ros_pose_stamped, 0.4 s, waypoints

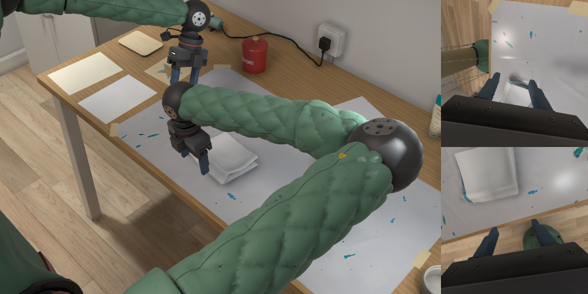R 641 181 122, 13 -1 -99, -8 -100 0, 70. L 798 400 140, -39 -14 -91, 92 -4 -39, 60. Camera 36 -527 1070, 50 51 -70, 71 -70 0
right_pose: {position: {x: 0.6406, y: 0.1806, z: 0.1218}, orientation: {x: 0.997, y: -0.039, z: 0.063, w: 0.003}}
right_gripper: {position: 0.0700}
left_pose: {position: {x: 0.7978, y: 0.4000, z: 0.1401}, orientation: {x: -0.695, y: -0.686, z: 0.193, w: 0.092}}
left_gripper: {position: 0.0600}

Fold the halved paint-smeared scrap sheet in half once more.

right_pose: {position: {x: 0.6410, y: 0.1806, z: 0.1214}, orientation: {x: 0.997, y: -0.039, z: 0.063, w: 0.002}}
left_pose: {position: {x: 0.7468, y: 0.4357, z: 0.1377}, orientation: {x: -0.700, y: -0.679, z: 0.213, w: -0.061}}
left_gripper: {position: 0.1100}
